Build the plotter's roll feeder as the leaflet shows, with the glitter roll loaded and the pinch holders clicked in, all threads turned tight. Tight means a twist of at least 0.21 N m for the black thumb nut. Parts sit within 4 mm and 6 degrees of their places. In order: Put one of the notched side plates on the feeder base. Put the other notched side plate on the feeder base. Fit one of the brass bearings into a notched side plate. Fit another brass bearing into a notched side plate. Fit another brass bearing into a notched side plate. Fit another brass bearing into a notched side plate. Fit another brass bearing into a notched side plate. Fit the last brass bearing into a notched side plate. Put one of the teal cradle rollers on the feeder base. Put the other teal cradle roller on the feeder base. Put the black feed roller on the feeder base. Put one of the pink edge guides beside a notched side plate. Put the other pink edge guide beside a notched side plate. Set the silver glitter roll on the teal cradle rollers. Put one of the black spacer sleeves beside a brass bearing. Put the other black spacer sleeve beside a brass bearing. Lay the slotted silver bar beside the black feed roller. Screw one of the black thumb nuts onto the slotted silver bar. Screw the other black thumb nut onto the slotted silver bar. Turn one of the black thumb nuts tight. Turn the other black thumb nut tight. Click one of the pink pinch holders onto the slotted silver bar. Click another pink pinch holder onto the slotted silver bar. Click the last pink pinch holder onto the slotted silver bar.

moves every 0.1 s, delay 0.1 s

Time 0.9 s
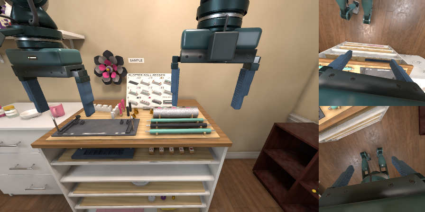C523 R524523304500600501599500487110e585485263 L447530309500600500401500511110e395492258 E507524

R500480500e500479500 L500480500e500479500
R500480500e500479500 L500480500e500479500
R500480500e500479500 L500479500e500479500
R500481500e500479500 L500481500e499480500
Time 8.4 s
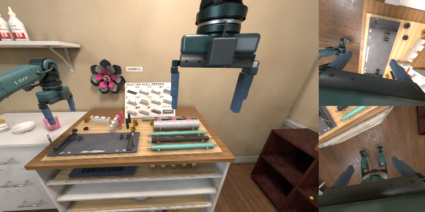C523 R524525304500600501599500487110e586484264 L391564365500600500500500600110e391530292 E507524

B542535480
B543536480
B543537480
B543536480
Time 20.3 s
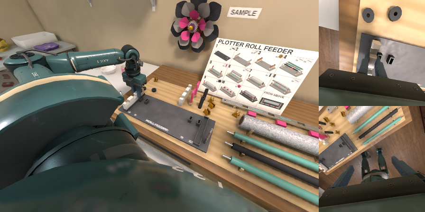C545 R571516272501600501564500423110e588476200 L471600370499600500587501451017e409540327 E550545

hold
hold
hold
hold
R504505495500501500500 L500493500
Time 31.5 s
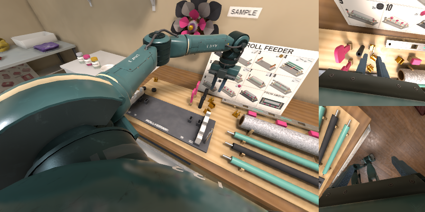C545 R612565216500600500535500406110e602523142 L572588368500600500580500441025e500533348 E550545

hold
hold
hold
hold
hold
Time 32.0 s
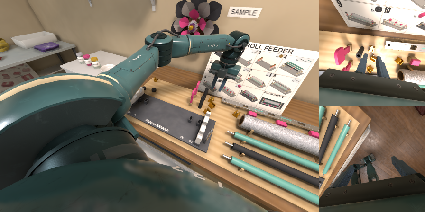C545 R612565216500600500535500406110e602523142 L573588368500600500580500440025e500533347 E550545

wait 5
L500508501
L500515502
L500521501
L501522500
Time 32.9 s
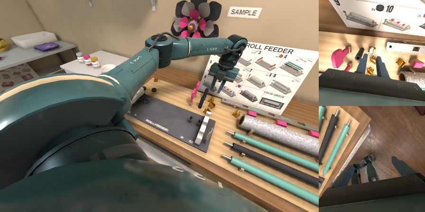C545 R612565216500600500535500406110e602523142 L573592369500600500580500440025e500535347 E550545

L500524500
L500523500
L500518500
L500511500
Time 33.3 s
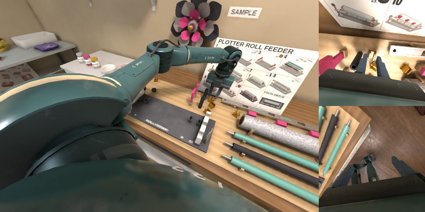C545 R612565216500600500535500406110e602523142 L573602369500600500580500440025e501539347 E550545

L500505500
L500502500
hold
L500500500501500500474
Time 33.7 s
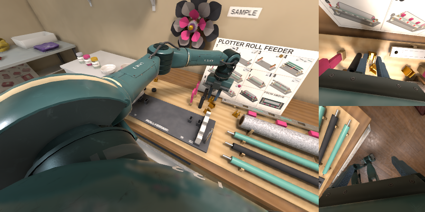C545 R612565216500600500535500406110e602523142 L573604369500600500580500440025e501541347 E550545

hold
hold
hold
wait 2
L500493500
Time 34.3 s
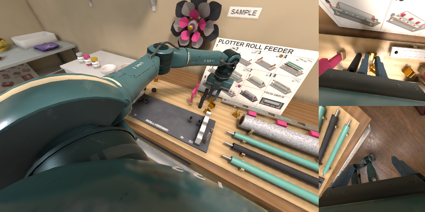C545 R612565216500600500535500406110e602523142 L573604369500600501580501440018e501541347 E550545

L500485500
L500471500
L499461500
L495454499500501500500
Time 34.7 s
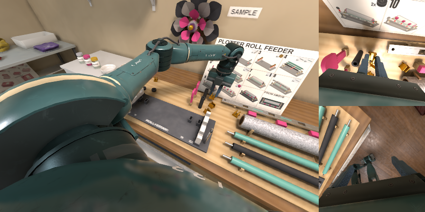C545 R612565216500600500535500406110e602523142 L573593369500600501580501440018e500536348 E550545

L488455498499504500500e489477504
L474463497499510500500e473481509
L460474495500515500500e458488513
L446486493500520500500e444494514
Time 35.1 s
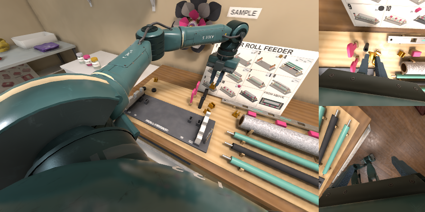C545 R612565216500600500535500406110e602523142 L565579368500600501574501432018e494529350 E550545

L438494491500523501500
L434500491499525501500
L433501491499525501500
L433501491499525501500
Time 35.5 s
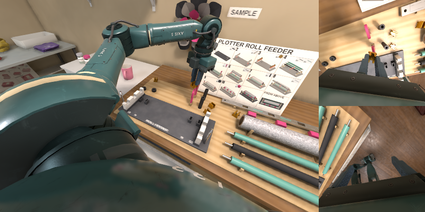C545 R612565216500600500535500406110e602523142 L539576364500600501547501412018e468529354 E550545

L433500490499525501500
L433500490499525501500
L433500491500525501500
L434500491500525500500
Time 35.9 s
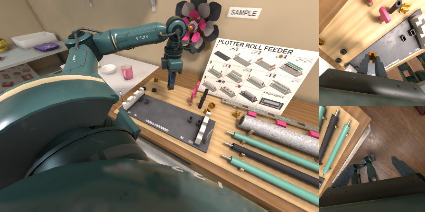C545 R612565216500600500535500406110e602523142 L507576360500600501508501400018e434534346 E550545

L433500491500525500500
L433501491500525501500
L434503491500525501500e452521454
L440511492499522501500
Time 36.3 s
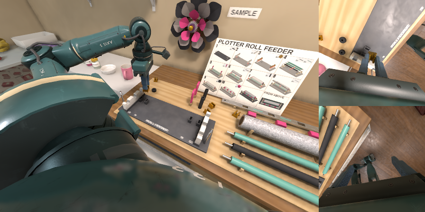C545 R612565216500600500535500406110e602523142 L482576356500600501476501403018e416539334 E550545

L448521493499519501500
L462524495500514501500e475502462
L477520497500509500500
L489511499
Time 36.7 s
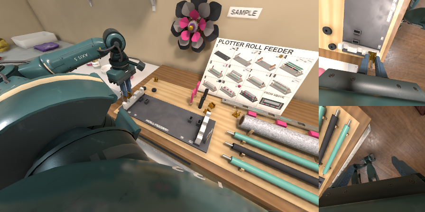C545 R612565216500600500535500406110e602523142 L462585353500600500452500412018e400544313 E550545

hold
hold
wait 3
L500500500500501500500
hold
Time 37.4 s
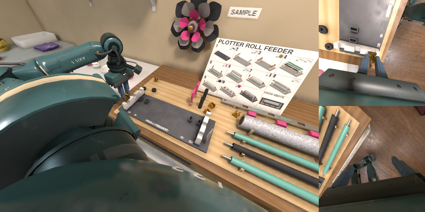C545 R612565216500600500535500406110e602523142 L461586353500600500451500413018e400544312 E550545

hold
L500502499
L500505498500500501500
L500507499
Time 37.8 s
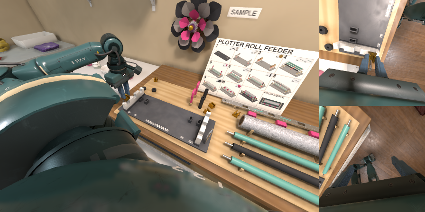C545 R612565216500600500535500406110e602523142 L461587353500600500450500413018e399544312 E550545

L500508499
L500510499
L500512500
L500510500
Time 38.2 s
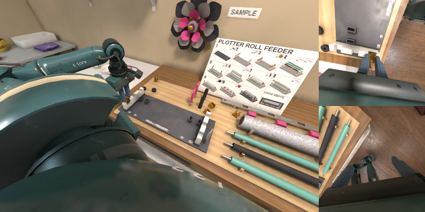C545 R612565216500600500535500406110e602523142 L461591352499600500450500413018e399544312 E550545

L500507500
hold
L500501500
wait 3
L500502500500500500510
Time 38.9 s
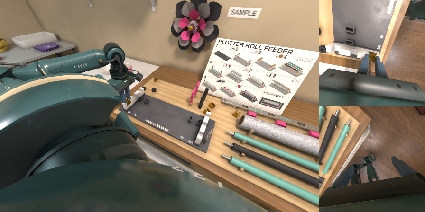C545 R612565216500600500535500406110e602523142 L461593353499600500450500413018e399543311 E550545

L500502500500500500509
hold
L500500500
hold
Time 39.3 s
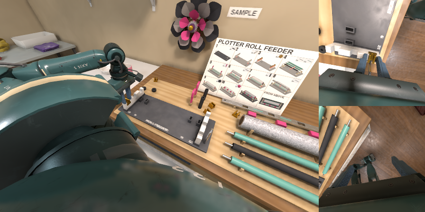C545 R612565216500600500535500406110e602523142 L461593353499600500450500413027e399543311 E550545

hold
L500492500
L502483500500499500500
L509475499500498500500
L519472499500496500511
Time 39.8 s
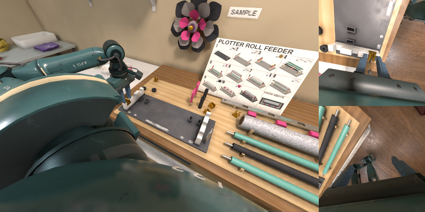C545 R612565216500600500535500406110e602523142 L462590352499600500451500413027e399543312 E550545

L534480498500493500500e520497532
L547492497500490500500e527495540
L557498496500487500500
L562500496500486500500
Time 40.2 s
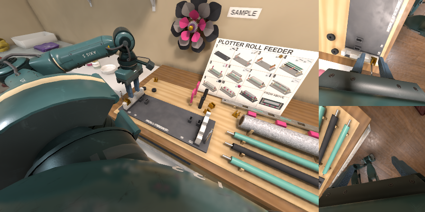C545 R612565216500600500535500406110e602523142 L475582352499600501460500409038e407541324 E550545

L564500496500486500500
L565500496500485499500
L566500496500485499500
L566500495500485499500
